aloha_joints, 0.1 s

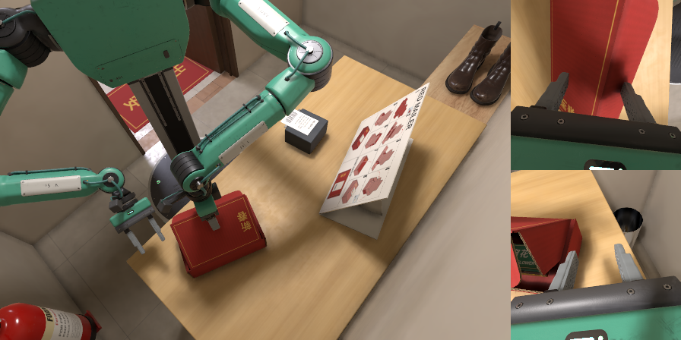R joints 65 49 -110 122 -7 -65 96, 543 -180 125, 80 13 -58, 20 -98 6, 52. L joints 83 18 -102 96 76 -76 -11, 555 6 168, 8 0 -100, -100 3 -8, 75. Torso joints 758. Base. Camera 952 30 994, -49 15 -86, 42 90 -8
[1.440, 0.318, -1.779, 1.677, 1.333, -1.323, -0.195, 0.68, 1.137, 0.857, -1.923, 2.124, -0.119, -1.130, 1.677, 0.47, 0.758, 0.000, 0.000, 0.000]

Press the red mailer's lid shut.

[1.438, 0.318, -1.781, 1.676, 1.324, -1.318, -0.191, 0.67, 1.283, 0.835, -1.944, 2.020, 0.199, -0.943, 1.496, 0.52, 0.759, 0.000, 0.000, 0.000]
